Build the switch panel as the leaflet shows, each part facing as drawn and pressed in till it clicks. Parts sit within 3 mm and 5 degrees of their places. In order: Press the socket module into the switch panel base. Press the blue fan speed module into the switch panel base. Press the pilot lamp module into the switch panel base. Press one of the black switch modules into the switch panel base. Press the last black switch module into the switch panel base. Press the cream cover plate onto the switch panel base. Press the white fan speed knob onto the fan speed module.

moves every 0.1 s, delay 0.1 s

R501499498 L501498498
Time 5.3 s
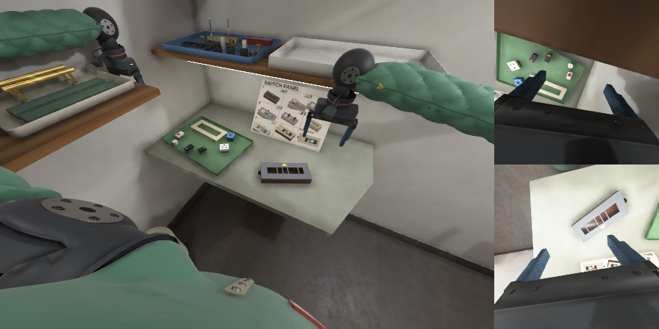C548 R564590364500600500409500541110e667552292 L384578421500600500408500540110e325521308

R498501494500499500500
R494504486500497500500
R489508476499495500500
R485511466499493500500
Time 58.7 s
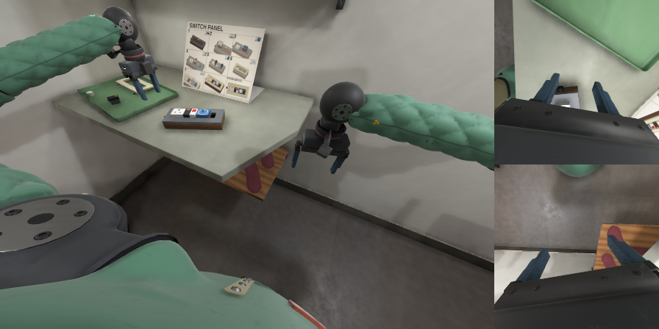C548 R552600340500600498402500520110e667559291 L400577418500600500540500592064e325546318

L439498523501516500500
L440498523501516501500
L440498523500516501500e501505504
L443499522500516501500e503509509
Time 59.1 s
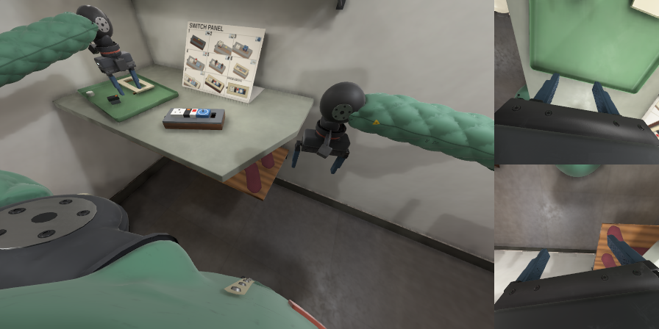C548 R553600340500600498402500520110e668559291 L374577428500600500560500580064e323542313

L448499521501515500500
L456499517501513501500
L466499513501510501500
L475501509500507501500
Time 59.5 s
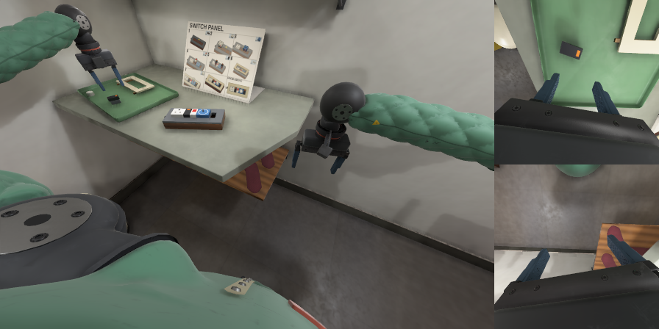C548 R553600340500600498402500520110e668559291 L351577436501600500576500565064e324544314

L483504506500505501500
L490507504
L495508502501501500500
L498505500
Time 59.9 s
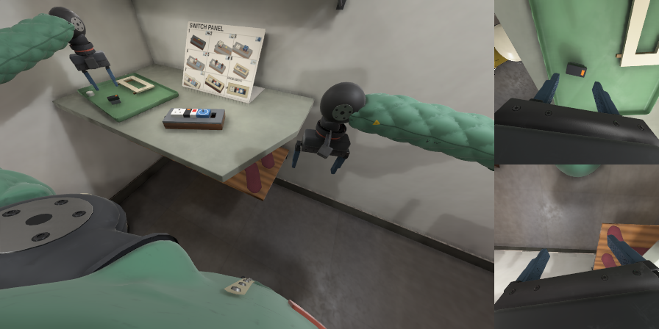C548 R553600340500600498402500520110e668559291 L343580440500600500581500559064e324545316

hold
hold
hold
hold
L500509499
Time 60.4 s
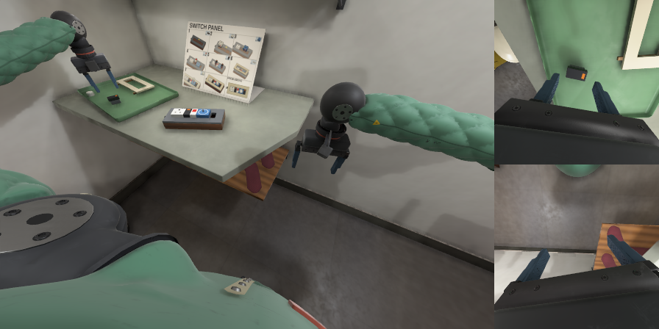C548 R553600340500600498402500520110e668559291 L342581440500600500581500559064e324545316

L500520499500501500500
L500523499
L500520499
L501511499
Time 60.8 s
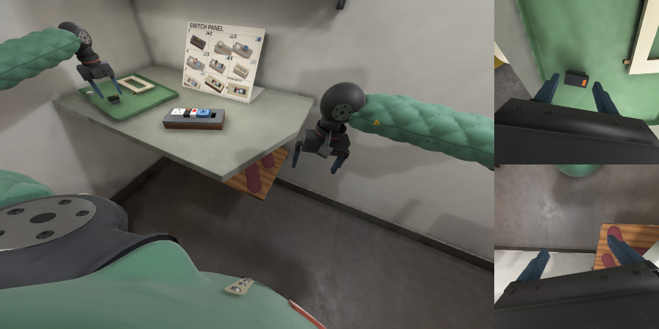C548 R553600340500600498402500520110e668559291 L342590440500600500582500558064e324544315

L501502498
hold
L500497499500500500470
L500498499
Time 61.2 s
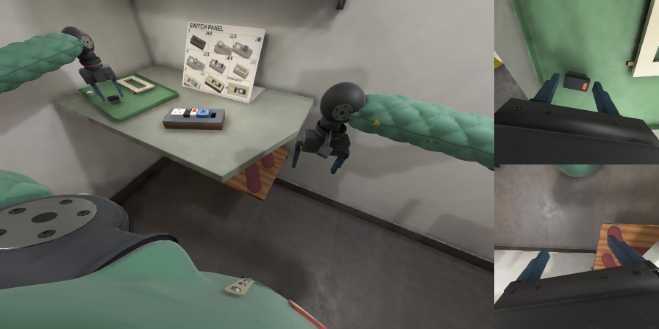C548 R553600340500600498402500520110e668559291 L342592440500600500582500558064e324544315

hold
hold
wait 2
L501481499
L502465498
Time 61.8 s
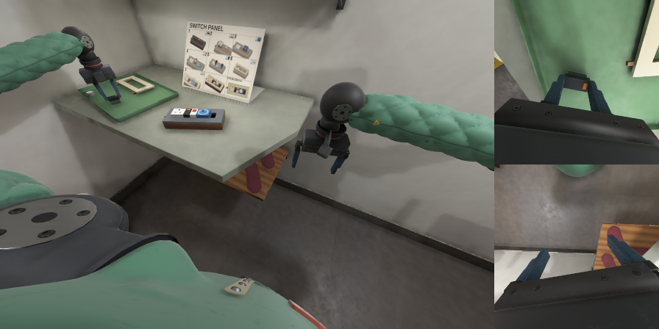C548 R553600340500600498402500520110e668559291 L342592440500600500582500558044e324544315

L511459495500499500500
L523464491500496500500
L541475486500492500500
L555488481500488500500
